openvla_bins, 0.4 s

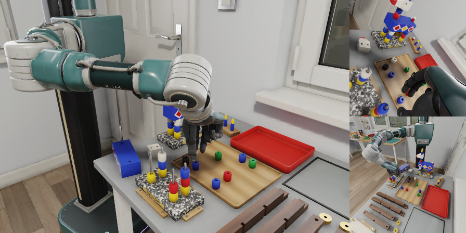R 50 79 606, 3 91 41, 35 -39 85, 26, tips 15 26 124, 24 67 125, 6 68 125, -10 40 66, -22 39 60. Camera 457, -1 -91 -41

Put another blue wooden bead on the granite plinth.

186 132 169 130 169 148 70 128 128 128 128 128 128 128 128 128 128 128 128 128 128 128
